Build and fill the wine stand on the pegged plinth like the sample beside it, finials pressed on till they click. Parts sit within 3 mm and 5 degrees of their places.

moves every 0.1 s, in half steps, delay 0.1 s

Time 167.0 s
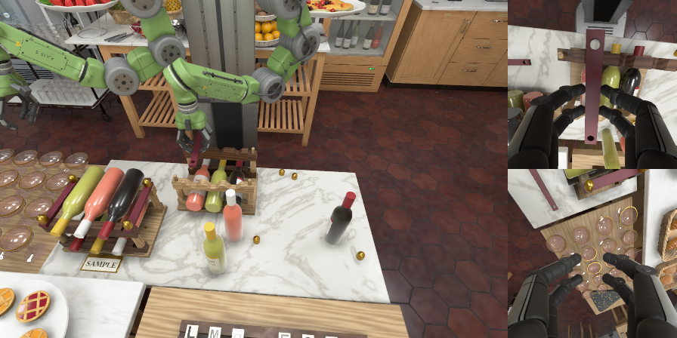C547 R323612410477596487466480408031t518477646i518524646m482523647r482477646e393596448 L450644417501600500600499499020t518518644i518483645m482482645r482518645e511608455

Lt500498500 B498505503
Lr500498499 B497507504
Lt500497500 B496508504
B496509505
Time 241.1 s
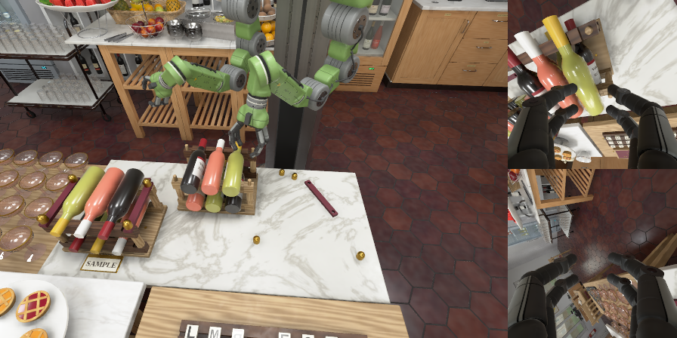C547 R395638487436562545532575442042t518471646i518530646m482530647r482470646e477632516 L493637407480596482589510456044t518530646i518470646m482470647r482530647e552620461

R481560418467514498500t500501500i500499500m500498500r500501500
R482558420465514499500t500503500i500495500m500495499r500505500
R483558424465514499500t500516496i500478493m500478492r500522493
R481558426462514497500t500500501i500500501m500501501r500500501
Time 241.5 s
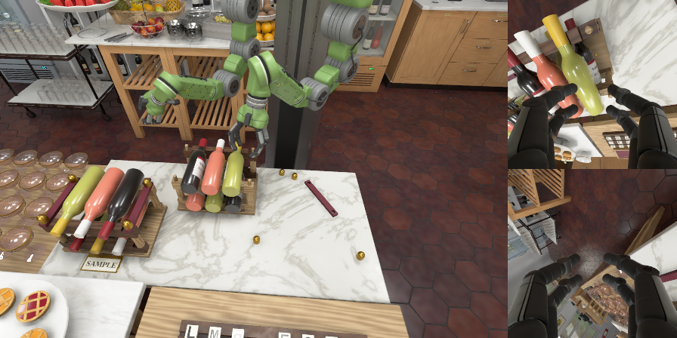C547 R390651470441572537525559423031t518476646i518523646m482522645r482477646e471633506 L493637406480596482589510456044t518530646i518470646m482470647r482530647e552620461

R481556424462514497500
R481556424463514499500
R483556424465514499500
R483558424463514499500
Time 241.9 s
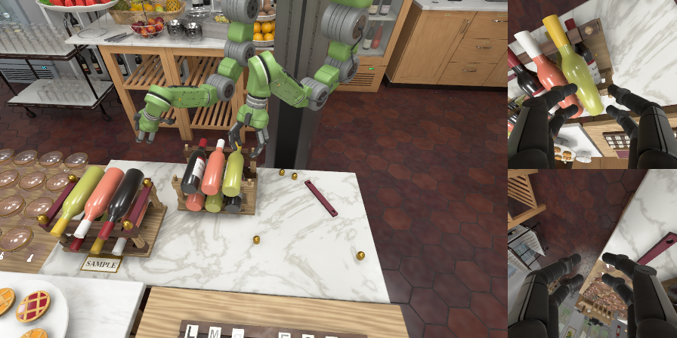C547 R386663454445580524516538409031t518476646i518523646m482523646r482477646e465634499 L493637407480596482589510456044t518530646i518470646m482470647r482530647e552620461

R480558422463514499500
R480562421465514499500
R480560421467512498500
R484552430471510499500
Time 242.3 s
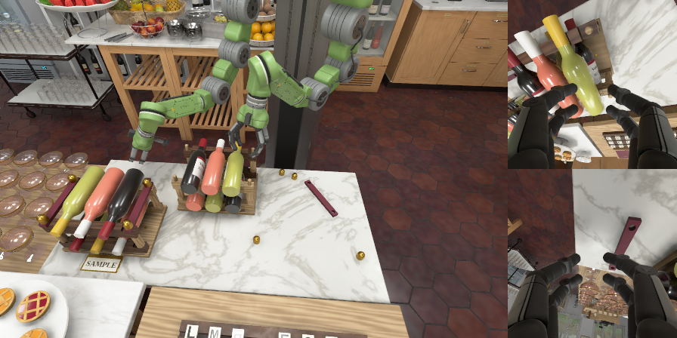C547 R382676437449585511506516401033t518475647i518524647m482524647r482476646e461634493 L493637407480596482589510456044t518530646i518470646m482470647r482530647e553620461

R488542443475508500500
R492532459482504501500
R495522472488502501500
R498510486
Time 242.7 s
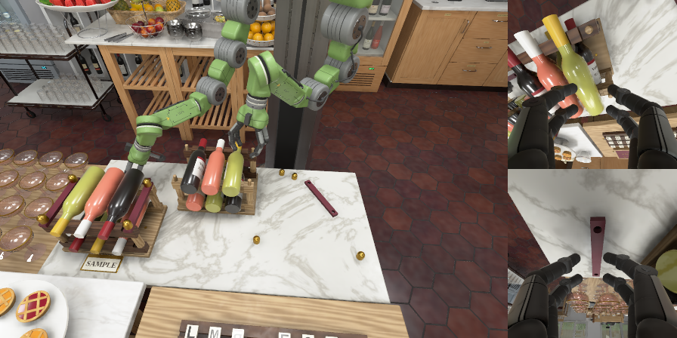C547 R380684426449586501501502400033t518475647i518524647m482524647r482476647e457632488 L493637406480596482589510456044t518530646i518470646m482470647r482530647e553620461

hold
hold
hold
R500520500
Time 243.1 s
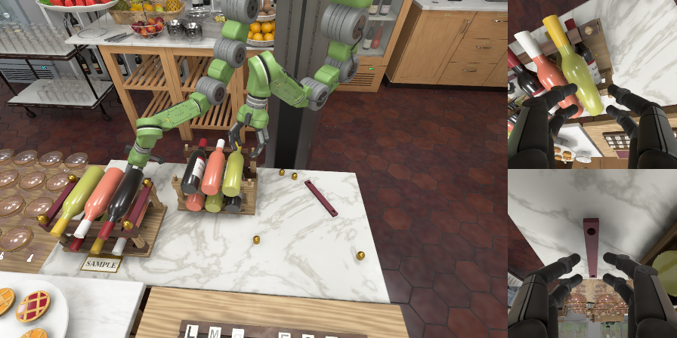C547 R379685425449586500501500400033t518475647i518524647m482524647r482476646e457631488 L493637407480596482589510456044t518530646i518470646m482470647r482530647e553620461

R498540500t500503500i500497500m500497500r500502500
R500544502500500498500t500504499i500494498m500493498r500506498
R500530502t500515495i500478492m500478492r500522492
R500514502t500503499i500496499m500496499r500504499
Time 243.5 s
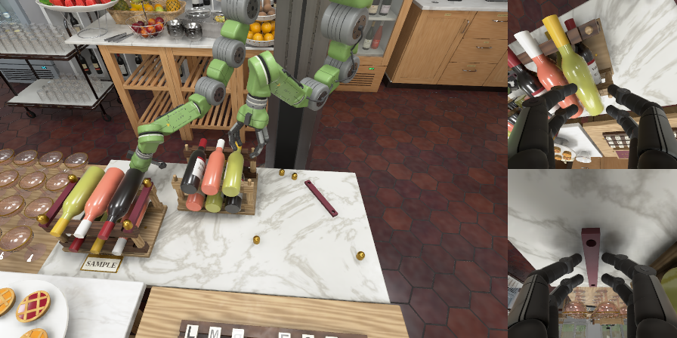C547 R379693425450587500501500400025t518479646i518520646m482520646r482480645e456631487 L493637406480596482589510456044t518530646i518470646m482470647r482530647e553620461

Rt500497501i500505502m500506502r500495502
Rt501496502i500507503
R502500501i500505502m500501502r500498502
Ri500503501r500503501
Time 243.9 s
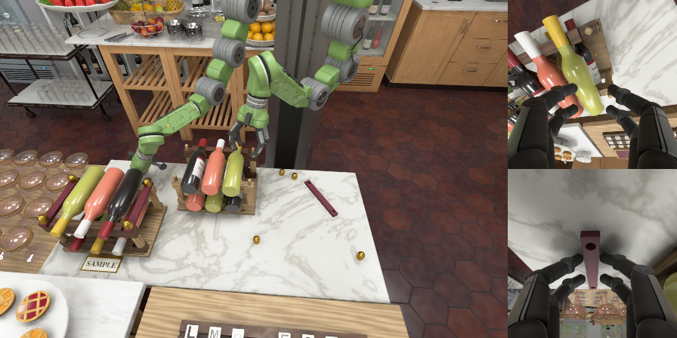C547 R379693425450586499501500400024t518480646i518519646m482520646r482480646e456631487 L493637407480596482589510456044t518530646i518470646m482470647r482530647e553620461

hold
Rm500496500r500504500
Rt500513495i500481493m500481492r500518492
Rt500527487i500462480m500464478r500536478
